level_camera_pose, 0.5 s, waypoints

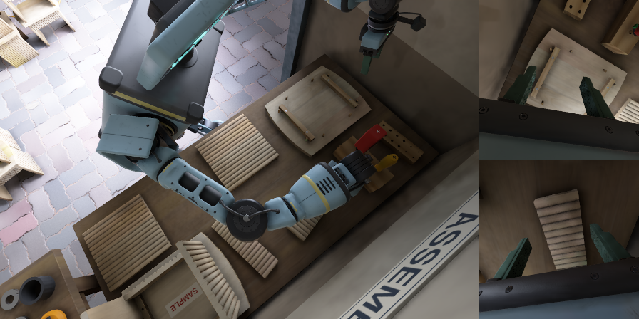R 260 811 185, -1 100 0, 76 0 -65, 88. L 372 631 539, 19 97 -15, -61 -1 -80, 66. Base. Camera 880, -6 94 33, 100 6 0
R565703296499600500576500435088 L593658385519597485439499420066 B500500500

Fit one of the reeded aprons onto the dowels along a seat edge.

R565716295499600499576500435088 L593658385518597485439499421066
